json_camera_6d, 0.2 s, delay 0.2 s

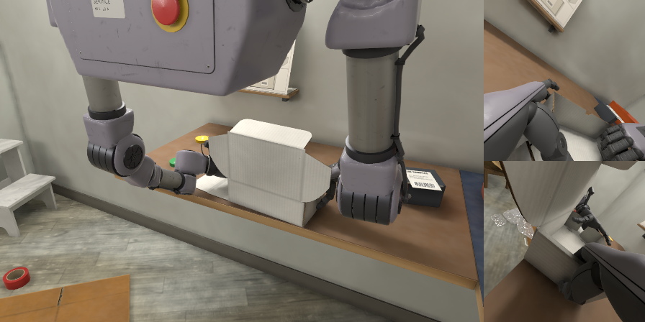R 215 127 939, -3 90 43, -87 -24 43, 4, tips 16 46 121, 22 64 125, 5 65 126, -12 64 120, -32 64 108. L 53 37 1036, 88 40 -24, -39 32 -86, 96, tips 10 37 106, 29 -132 104, 5 -103 125, -19 -133 102, -45 -125 81. Base. Camera 1350, 2 -91 -42
{"right": {"position": [0.215, 0.127, 0.939], "rotation": [-0.487, 0.363, -0.795, -0.873, -0.238, 0.426], "gripper": 0.004, "thumb": [0.016, 0.046, 0.121], "index": [0.022, 0.064, 0.125], "middle": [0.005, 0.065, 0.126], "ring": [-0.012, 0.064, 0.120], "little": [-0.032, 0.064, 0.108]}, "left": {"position": [0.053, 0.037, 1.036], "rotation": [0.270, -0.856, -0.440, -0.387, 0.322, -0.864], "gripper": 0.096, "thumb": [0.010, 0.037, 0.106], "index": [0.029, -0.132, 0.104], "middle": [0.005, -0.103, 0.125], "ring": [-0.019, -0.133, 0.102], "little": [-0.045, -0.125, 0.081]}, "base": [0.000, 0.000, 0.000]}

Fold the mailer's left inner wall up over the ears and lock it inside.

{"right": {"position": [0.223, 0.120, 0.961], "rotation": [-0.231, 0.405, -0.885, -0.972, -0.126, 0.196], "gripper": 0.000, "thumb": [0.020, 0.071, 0.107], "index": [0.021, 0.047, 0.119], "middle": [0.005, 0.061, 0.125], "ring": [-0.012, 0.060, 0.118], "little": [-0.037, 0.062, 0.108]}, "left": {"position": [0.032, 0.048, 1.011], "rotation": [0.266, -0.889, -0.372, -0.122, 0.352, -0.928], "gripper": 0.096, "thumb": [0.010, 0.037, 0.106], "index": [0.029, -0.132, 0.105], "middle": [0.005, -0.098, 0.126], "ring": [-0.019, -0.133, 0.102], "little": [-0.045, -0.125, 0.082]}, "base": [0.000, 0.000, 0.000]}
